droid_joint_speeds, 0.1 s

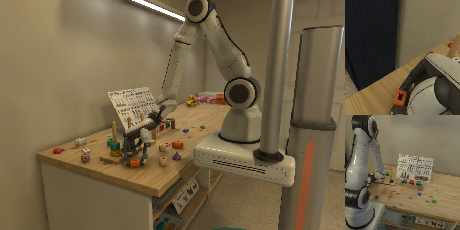R joints 0 24 139 -69 -46 78, 442 186 27, -24 40 -88, 86 51 0, 19, tips 22 37 177, 22 94 179, 9 62 105, -14 57 94, -31 55 84. Torso joints 491. Base. Camera -113 870 415, 47 -86 -21, -88 -48 0

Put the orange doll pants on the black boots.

[0.00, -0.03, 0.01, -0.02, 0.00, 0.03, 0.97, 0.005, 0.043, -0.014, 0.009, -0.049, -0.013, 0.000, -0.001, -0.021, 0.000, 0.000, -0.021, 0.003, 0.005, -0.020, 0.000, 0.000, 0.000, 0.00]
